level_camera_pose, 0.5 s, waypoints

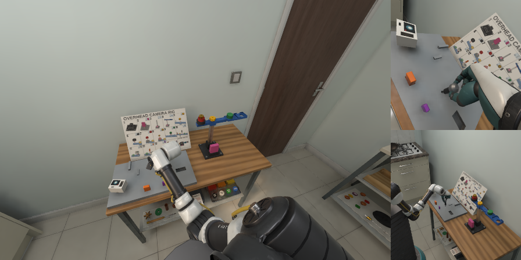R -183 609 454, 0 100 2, -74 -1 67, 9, tips 15 30 124, 15 64 125, 6 44 68, -10 40 60, -21 39 55. Base. Head -41 36. Camera 710, 1 61 79, 100 -2 0
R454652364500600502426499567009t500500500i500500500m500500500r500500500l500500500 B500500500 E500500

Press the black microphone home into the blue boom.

R459630372495597526431478569000t503531487i506470487m500501495r500501496l500502497
